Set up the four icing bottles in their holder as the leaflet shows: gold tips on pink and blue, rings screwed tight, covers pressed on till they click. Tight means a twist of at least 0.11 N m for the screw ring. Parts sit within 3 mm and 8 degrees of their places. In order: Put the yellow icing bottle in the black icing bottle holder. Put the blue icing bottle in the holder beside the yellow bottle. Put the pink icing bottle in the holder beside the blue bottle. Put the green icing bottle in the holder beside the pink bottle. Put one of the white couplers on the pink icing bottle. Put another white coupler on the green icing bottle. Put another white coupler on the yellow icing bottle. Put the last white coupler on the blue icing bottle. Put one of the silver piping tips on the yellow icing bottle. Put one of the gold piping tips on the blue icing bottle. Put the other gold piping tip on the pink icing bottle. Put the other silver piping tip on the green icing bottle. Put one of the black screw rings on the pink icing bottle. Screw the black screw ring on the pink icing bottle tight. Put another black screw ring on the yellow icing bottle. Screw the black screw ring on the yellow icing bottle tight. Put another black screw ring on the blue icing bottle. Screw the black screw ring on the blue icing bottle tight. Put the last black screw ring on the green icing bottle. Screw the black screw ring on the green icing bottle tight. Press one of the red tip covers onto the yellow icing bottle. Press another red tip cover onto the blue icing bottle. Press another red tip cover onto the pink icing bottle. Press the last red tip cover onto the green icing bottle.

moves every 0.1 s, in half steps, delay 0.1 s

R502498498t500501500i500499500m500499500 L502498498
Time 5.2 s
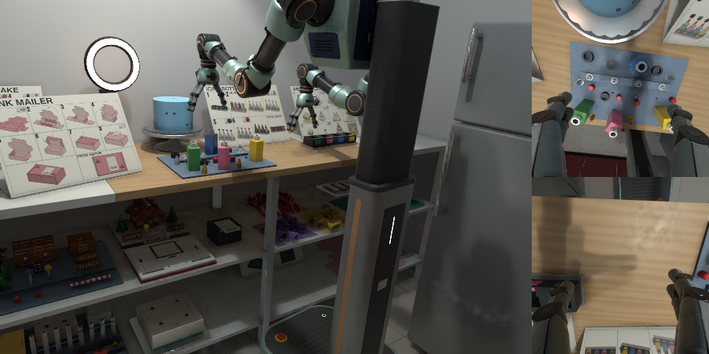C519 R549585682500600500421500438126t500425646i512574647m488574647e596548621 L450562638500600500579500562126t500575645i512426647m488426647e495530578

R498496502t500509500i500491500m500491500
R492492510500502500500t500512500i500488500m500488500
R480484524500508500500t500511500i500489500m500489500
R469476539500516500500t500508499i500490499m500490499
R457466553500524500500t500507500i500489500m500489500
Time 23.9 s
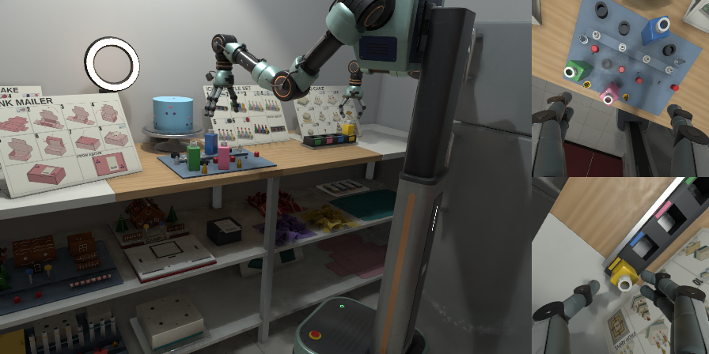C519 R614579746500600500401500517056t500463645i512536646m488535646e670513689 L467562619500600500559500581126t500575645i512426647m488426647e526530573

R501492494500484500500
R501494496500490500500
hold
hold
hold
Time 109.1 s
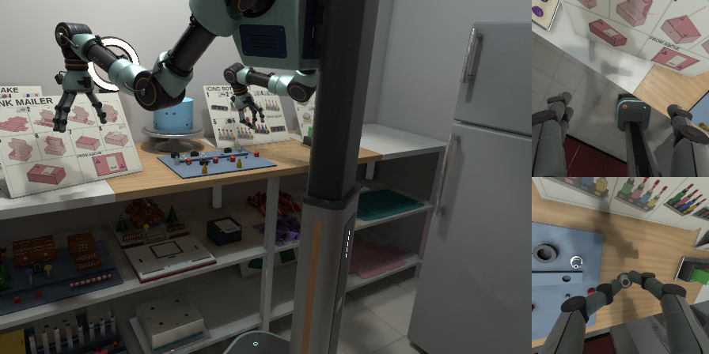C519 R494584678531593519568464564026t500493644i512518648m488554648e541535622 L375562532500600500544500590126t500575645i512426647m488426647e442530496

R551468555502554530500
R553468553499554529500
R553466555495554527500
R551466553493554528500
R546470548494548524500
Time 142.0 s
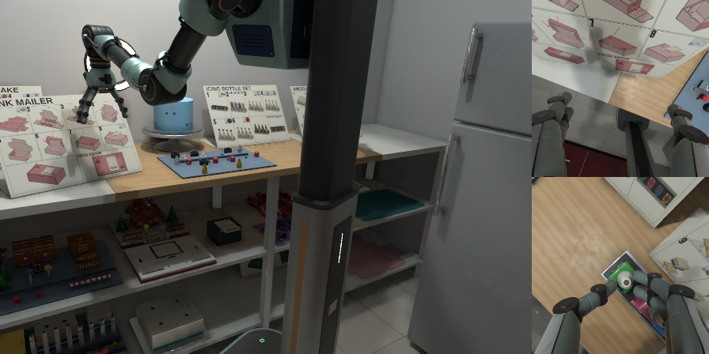C519 R568583717474596505512498599024t500485644i512526647m488526647e581504637 L380562561500600500559500581126t500575645i512426647m488426647e439530514

Rt500493501
Rt500493501
Rt500494500
Rt500494500
R501494494t500498500i500499499m500499500
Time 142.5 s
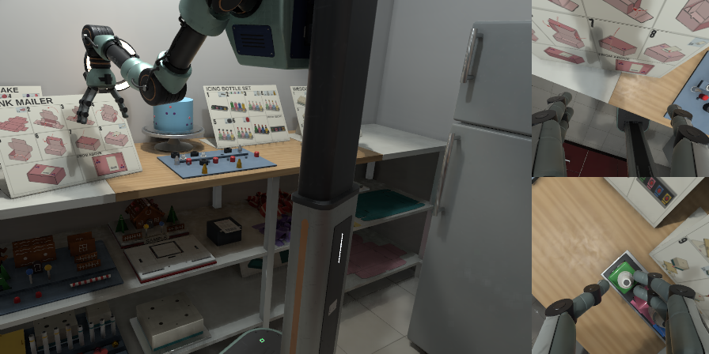C519 R568583717474596505512498599033t500476645i512526647m488526647e581504637 L380562561500600500559500581126t500575645i512426647m488426647e439530514

R501484496
R497472496i500499500
R481462496m500499500
R459460490
R429464481
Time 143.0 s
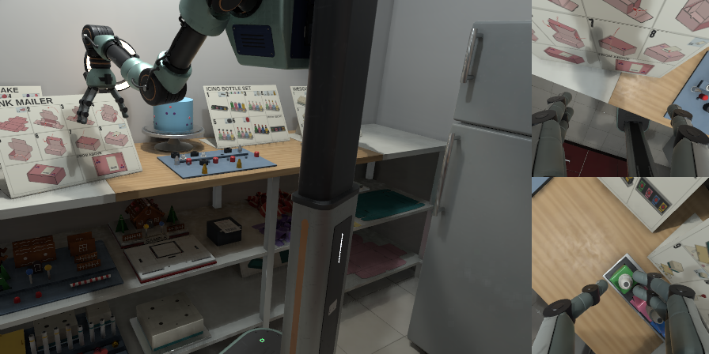C519 R563577716474596505512498599033t500474645i512525647m488525646e586500636 L380562561500600500559500581126t500575645i512426647m488426647e439530514

R402476470
R391492454500498500500
R390502438500496498500
R398510426501494496500
R401514419501494494500
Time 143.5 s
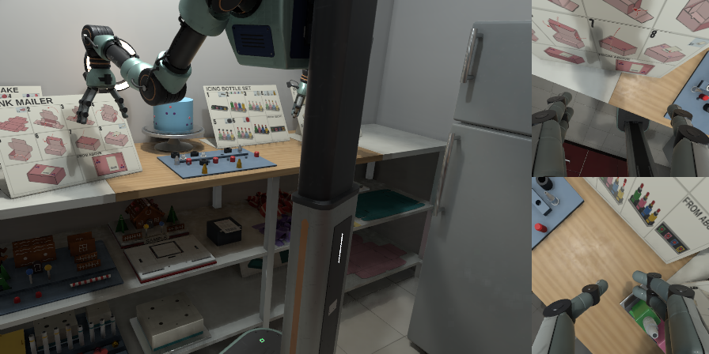C519 R538575706476597505510498600033t500474645i512525647m488525646e589499635 L380562561500600500559500581126t500575645i512426647m488426647e438530514

R402516417499494494500
R400514417499494494500
R403514421500492492500
R398514418500492492500
R401514419501492494500
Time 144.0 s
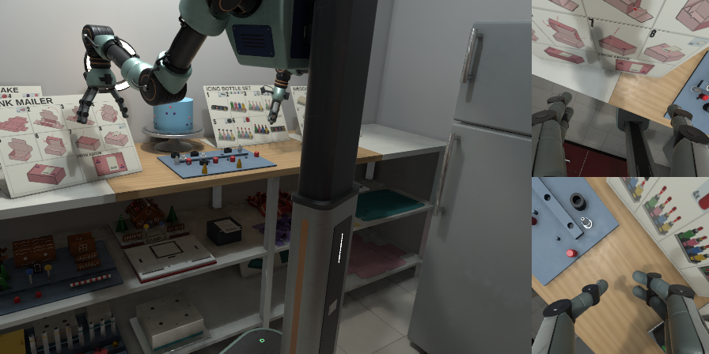C519 R512580684483598504503497600033t500474645i512525647m488525646e583515629 L380562561500600500559500581126t500575645i512426647m488426647e439530514

R401514419501492494500
R401516419500494492500
R400516417502494491500
R403516419503492493500
R400518417501492494500
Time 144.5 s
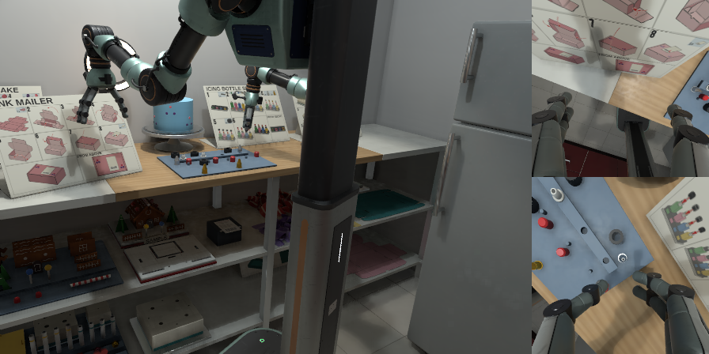C519 R485585663489599504496496600033t500474645i512525647m488524646e558538616 L380562561500600500559500581126t500575645i512426647m488426647e439530514

R405520421500494492500
R403520419502492491500
R403520421503492493500
R408520424501494494500
R422524436501494494500
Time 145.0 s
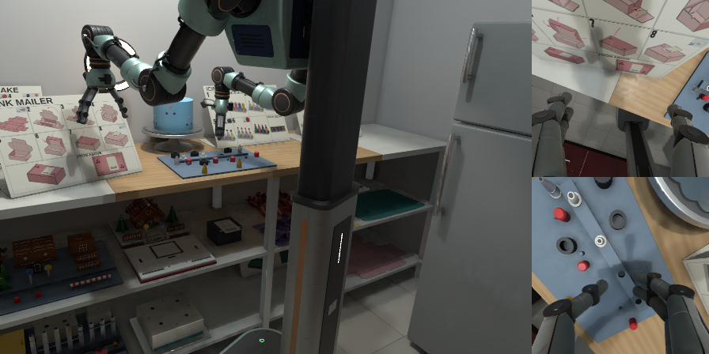C519 R459591642495600504489496599033t500474645i512525647m488524646e527545595 L380562560500600500559500581126t500575645i512426647m488426647e439530514

R441526450501494496500
R468526470
R485522487500498500500
R497514494
R502506498500500500500
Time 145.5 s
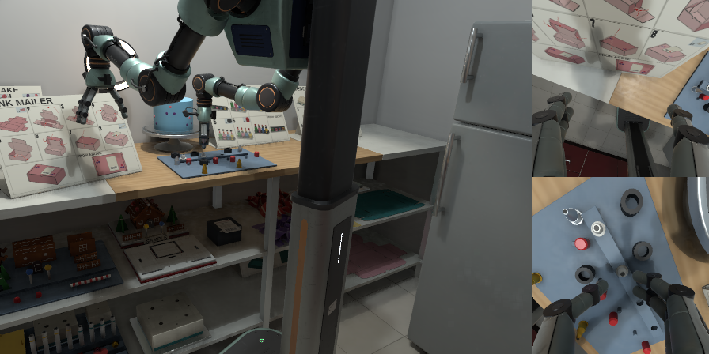C519 R447598633499600504485496599033t500474645i512525647m488524646e514543586 L380562560500600500559500581126t500575645i512426647m488426647e439530514

R502502500
hold
R502498500
hold
hold
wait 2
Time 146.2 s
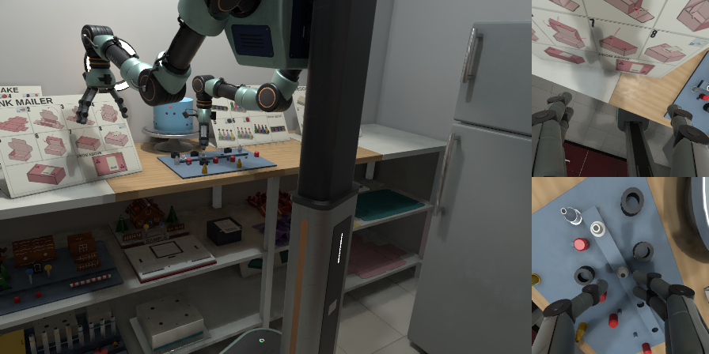C519 R447599633499600504486496599033t500474645i512525647m488524646e514543586 L380562560500600500559500581126t500575645i512426647m488426647e439530514

hold
R502500500
R502500502
R502500502
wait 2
R500506500t500503500i500496500m500497500
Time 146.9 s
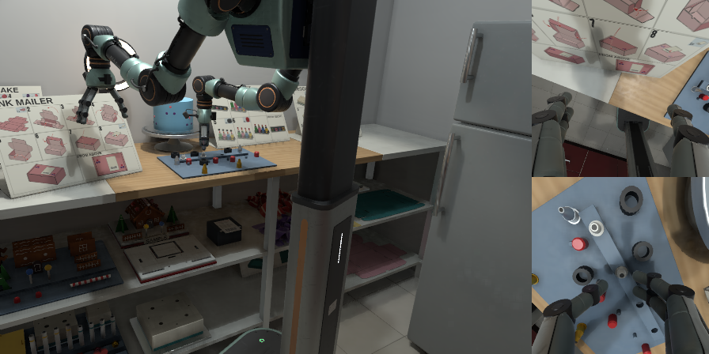C519 R447599634499600504486496599033t500474645i512525647m488524646e514543586 L380562560500600500559500581126t500575645i512426647m488426647e439530514

R500514500500500498500t500502500i500498500m500498500
R500524500t500506499i500495499m500496499
R500530500502500500500t500501500i500499500m500499500
R502526500t500504499i500496499m500497499
R502516498t500500501i500499500m500499500
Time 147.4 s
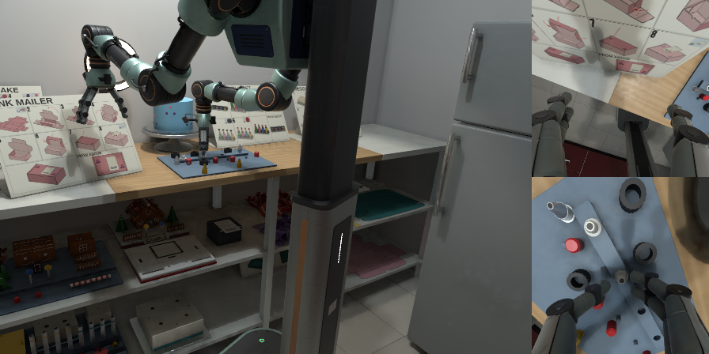C519 R447605634500600504486496599026t500478645i512521646m488521646e513542587 L379562560500600500559500581126t500575645i512426647m488426647e439530514

R502508498t500502500i500498500
R502504498t500500501i500500501
hold
Rt500499500
R502498500
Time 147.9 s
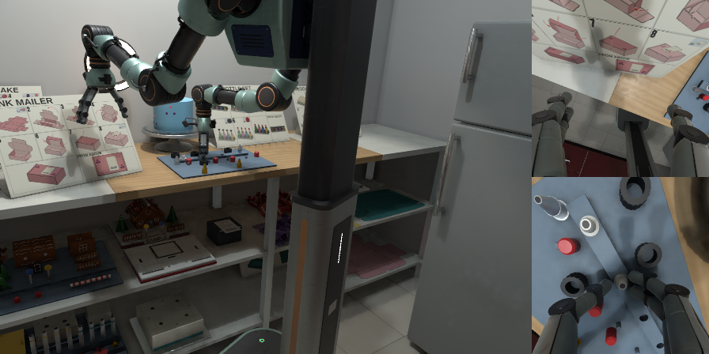C519 R447607634500600504486496599024t500479646i512520647m488521646e513542587 L380562560500600500559500581126t500575645i512426647m488426647e439530514

hold
Rt500505500i500494500m500497501
Rt500505500
R502498498500498500500t500505500i500493499m500496500
Rt500505500i500493499m500495500
Rt500505500i500494500m500495500
Rt500505500i500495500m500495500
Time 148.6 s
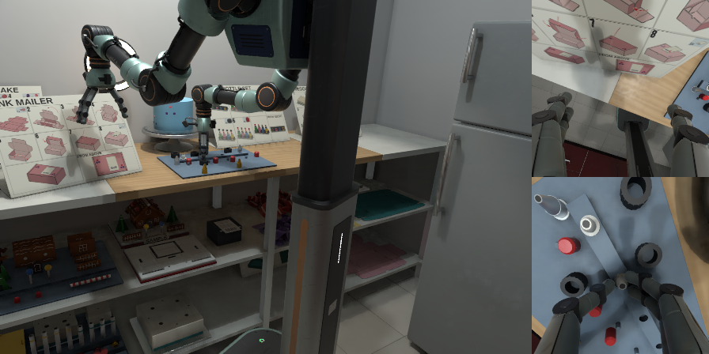C519 R447607634500600504485496599013t500484645i512513647m488517647e513542587 L380562560500600500559500581126t500575645i512426647m488426647e439530514

Rt500501500i500500499m500495500
Rt500499500m500495500
R502496500t500502499i500496498m500499499
R502486500t500506498i500493498m500497498
R502472502500502500500t500508497i500491498m500496498
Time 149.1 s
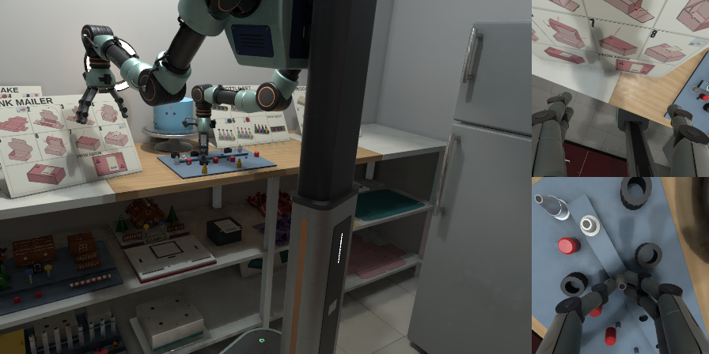C519 R447607634500600504485496599008t500486646i512512647m488512647e513542587 L380562560500600500559500581126t500575645i512426647m488426647e439530514

R510458508i500493498
R518450521
R536446548
R553444573498500500500
R563444585
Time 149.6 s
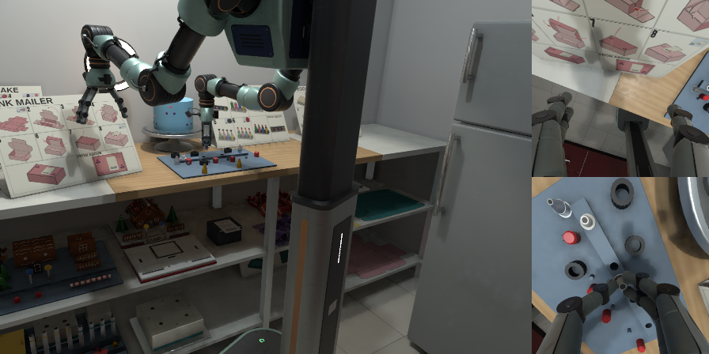C519 R451597639500600505486495599006t500488645i512510647m488511646e516543590 L379562560500600500559500581126t500575645i512426647m488426647e439530514

R564444589498500498500
R567440591498500498500
R564440587496500499500
R564440589
R563444583
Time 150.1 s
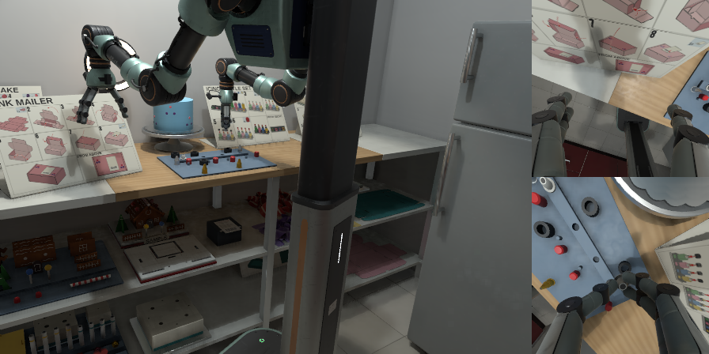C519 R469580666500600502485498599005t500488645i512510647m488511646e529536616 L380562561500600500559500581126t500575645i512426647m488426647e439530514

R555452571498500500500
R541460555
R527474535
R519482523
R510488510
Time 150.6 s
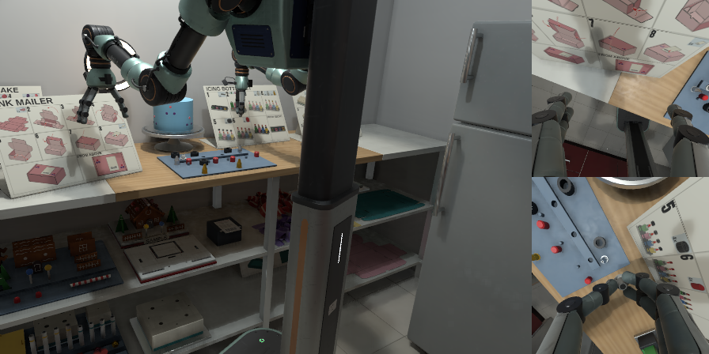C519 R480570682500600500486500599005t500488645i512510647m488511646e535528626 L380562561500600500559500581126t500575645i512426647m488426647e439530514

R505492503
hold
hold
R502498498
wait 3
R501496496
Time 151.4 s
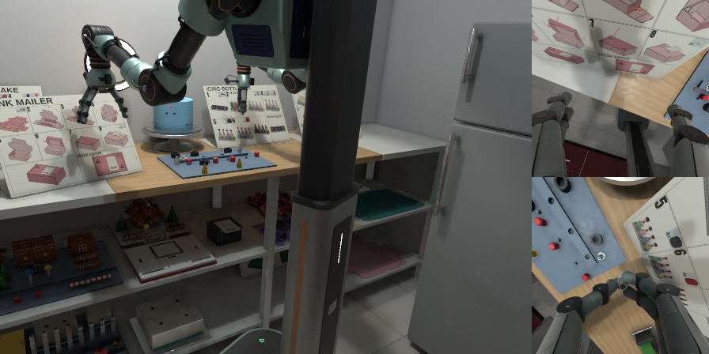C519 R481569683500600500486500599005t500488645i512510647m488511646e536528627 L380562561500600500559500581126t500575645i512426647m488426647e439530514

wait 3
B500497498
B500490494
B499478487
R507500503498502500500 B498467480
B497456474
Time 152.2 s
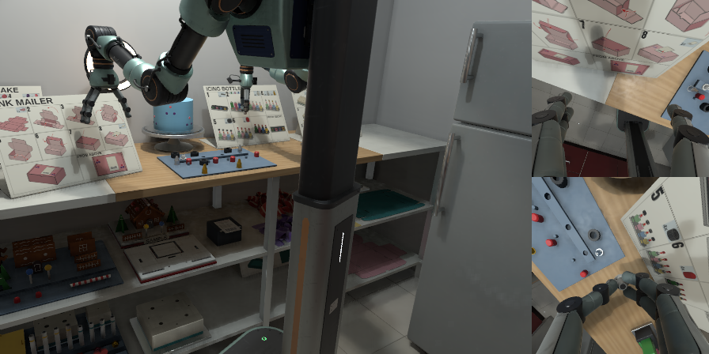C519 R489568688501600501488499599005t500488645i512510647m488511646e545528633 L384562568501600501561499579126t500575645i512426647m488426647e444530524

B496449469
B495442464
B495438462
R501498496i500493497 B495435461
B495434459
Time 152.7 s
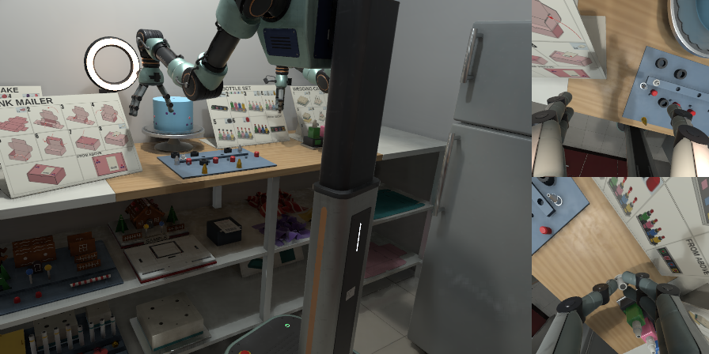C519 R528569712500600500500500600005t500488645i512510647m488511646e574528649 L410562605500600500570500572126t500575645i512426647m488426647e462530550

B495436460
B495439462
B496445466
B497453471
B498460476
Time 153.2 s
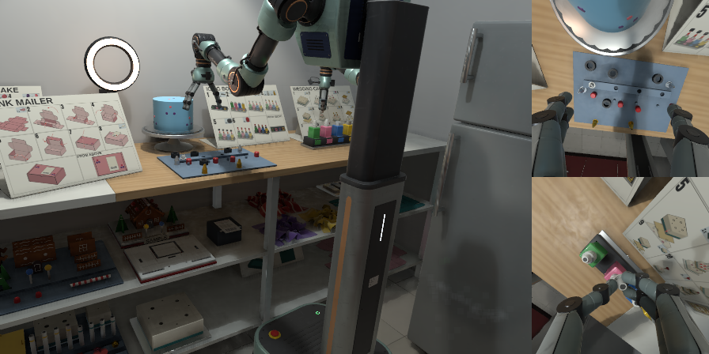C519 R580570735500600499515501599005t500488645i512510646m488511646e615528665 L448562646500600499579501561126t500575645i512426647m488426647e491530584

B498471482
B499482488
hold
hold
hold
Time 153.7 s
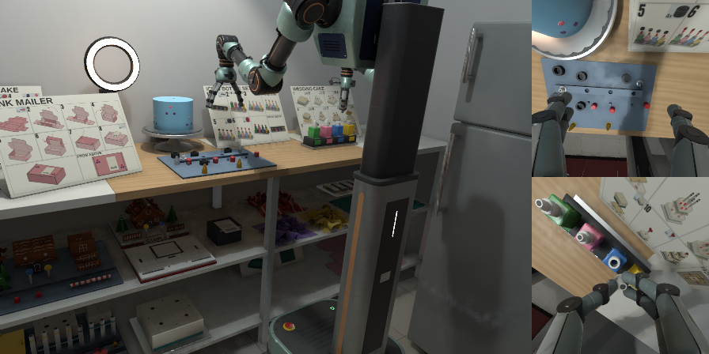C519 R602569742500600500521500598005t500488645i512510646m488511646e633528670 L465562661500600500583501556126t500575645i512426647m488426647e504530596

hold
hold
hold
hold
hold
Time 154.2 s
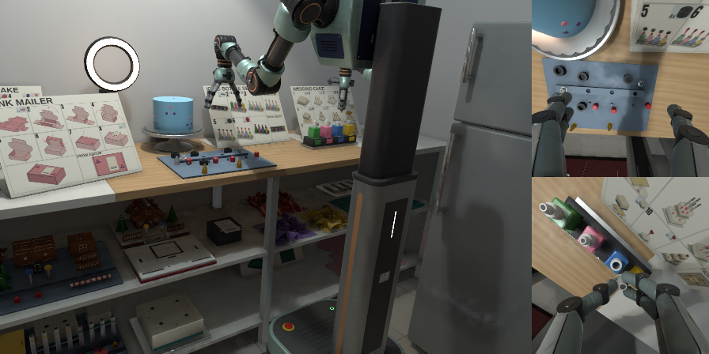C519 R601569741500600500520500598005t500488645i512510646m488511646e633528670 L464562660500600500583500556126t500575645i512426647m488426647e504530596

hold
R499496496
R506500501
R520504506502500500500
R535508514506502499500
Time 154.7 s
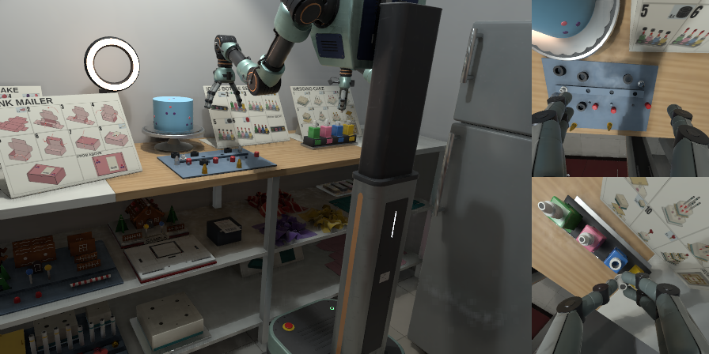C519 R602569742500600500520500598005t500488645i512510646m488511646e634528671 L464562660500600500583500556126t500575645i512426647m488426647e504530596

R547514519512504500500
R551514521514506499500
R544510518512504500500
R529512511508504500500
R515514503506502499500
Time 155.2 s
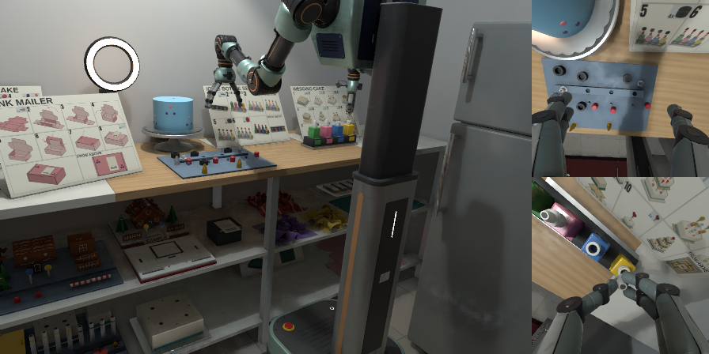C519 R613573748501600509524491597005t500488645i512510646m488511646e643527669 L464562660500600500583500556126t500575645i512426647m488426647e504530596

R506512499
R500504498502500500500
hold
R499498496
hold
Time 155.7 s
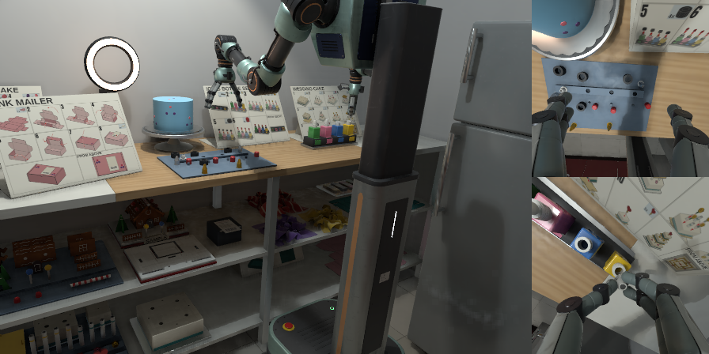C519 R614576749501599511525489596005t500488645i512510646m488511646e643528668 L464562660500600500583500556126t500575645i512426647m488426647e504530596

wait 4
R500498498
R496502499
R493504497500500498500
R493506497
R496506499
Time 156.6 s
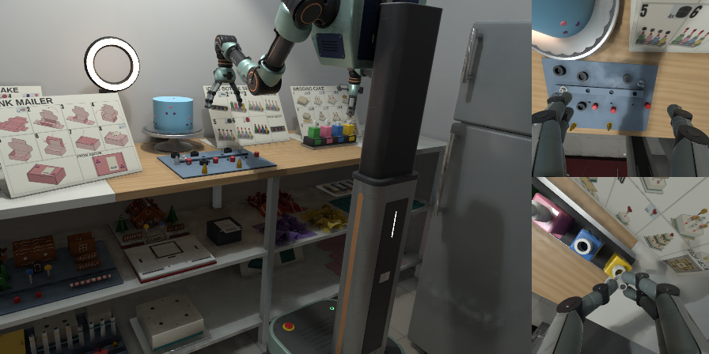C519 R614577749502599511525489596005t500488645i512510646m488511646e642528668 L464562660500600500583500556126t500575645i512426647m488426647e504530596

R498506498
R497506496498500500500
R497508496
R500508498
R500508498
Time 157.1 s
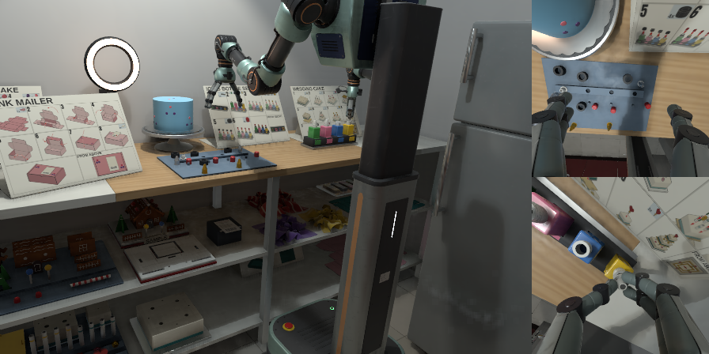C519 R613580749502599510524490596005t500488645i512510646m488511646e640528669 L464562660500600500583500556126t500575645i512426647m488426647e504530596

R499508496
R501508496
R501506496
R499504496
R499502496
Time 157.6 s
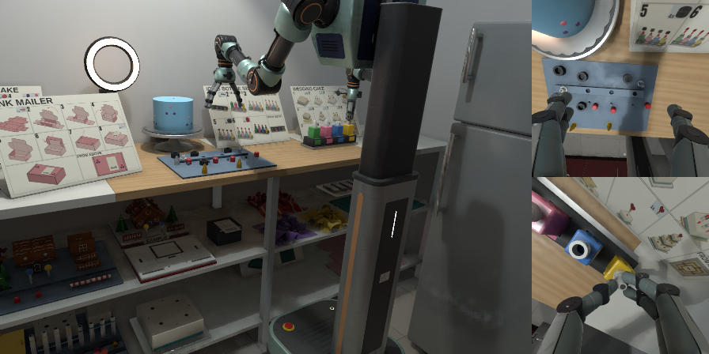C519 R613582749502599510525490596005t500488645i512510646m488511646e640529668 L464562660500600500583500556126t500575645i512426647m488426647e504530596

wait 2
Rt500503499i500496499m500499500
Rt500499500i500499500m500499500
Rt500498500i500502500m500502500
R500496498t500497500i500503500m500503500
R500488498t500496500i500504500m500505500
R499476494t500493500i500509500m500508500
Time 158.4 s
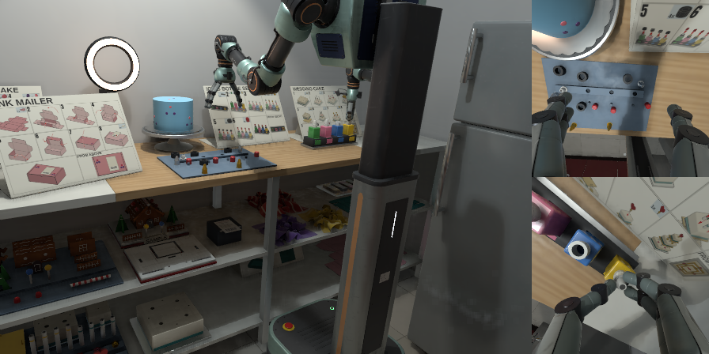C519 R613582749502599510525490596010t500485645i512512646m488513646e640529668 L464562660500600500583500556126t500575645i512426647m488426647e504530596

R497468484500504500500
R496466470496506501500
R492466457490510502500
R490470449489516504500
R491478455489514504500
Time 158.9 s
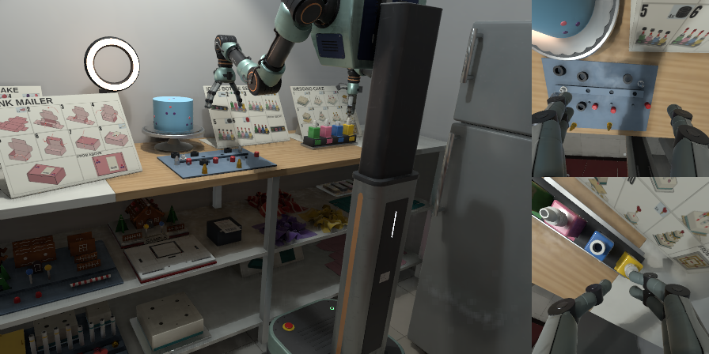C519 R611575742502600506530494595024t500479645i512520646m488520646e643529667 L464562660500600500583500556126t500575645i512426647m488426647e504530596

R494484467492510502500
R496490480494506501500
R498494488
hold
hold
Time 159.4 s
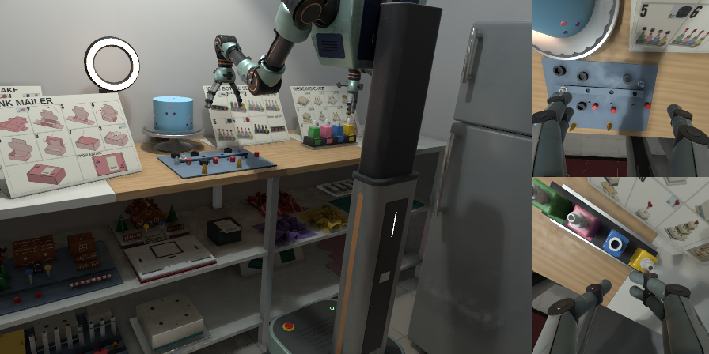C519 R610572736500600500537500593024t500479645i512520646m488520646e645530666 L464562660500600500583500556126t500575645i512426647m488426647e504530596

hold
B500501502
B500503508
B500506518
B499509528
B499512536
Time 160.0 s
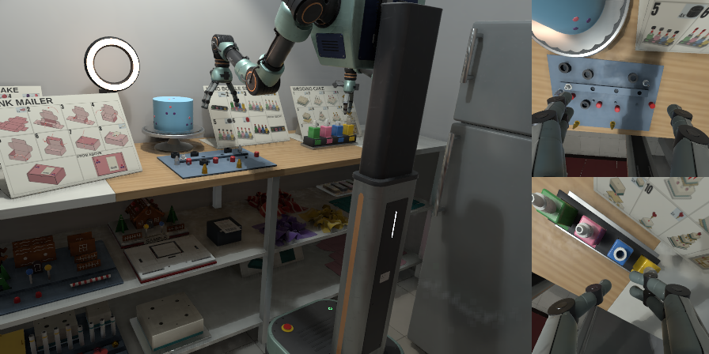C519 R603572736500600500533500594024t500479645i512520646m488520646e642530667 L460562655500600500581500559126t500575645i512426647m488426647e502530594

B499515545
B498517553
B497519560
B497521567
B498523573
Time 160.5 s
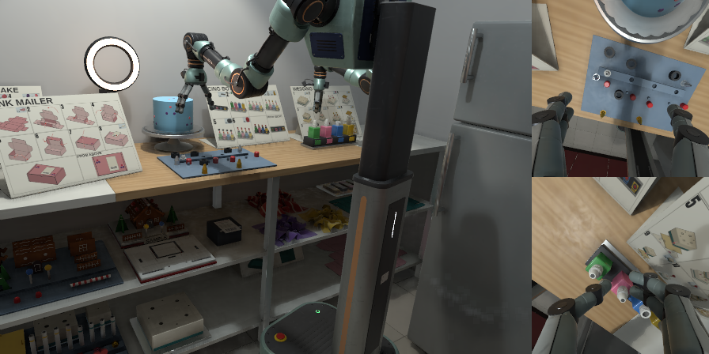C519 R558572728500600500512500599024t500479645i512520646m488520646e609530669 L436562618500600500566500575126t500575645i512426647m488426647e490530566

B497524575
B497526580
B497527582
B497526581
B496526582
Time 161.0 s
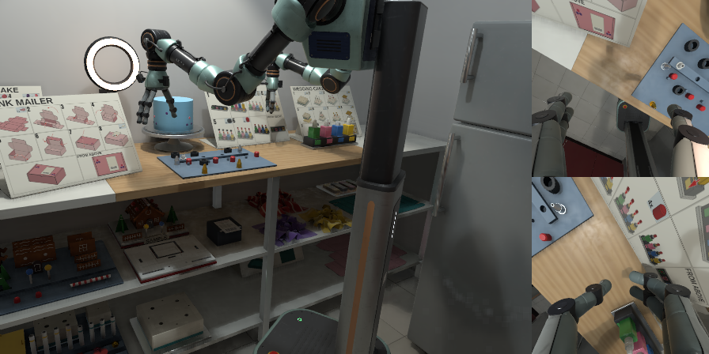C519 R507572706500600500486500599024t500479645i512520646m488520646e577530664 L418562567500600500544500590126t500575645i512426647m488426647e485530536

B496526580
B497525578
B497524575
B497522570
B498521564
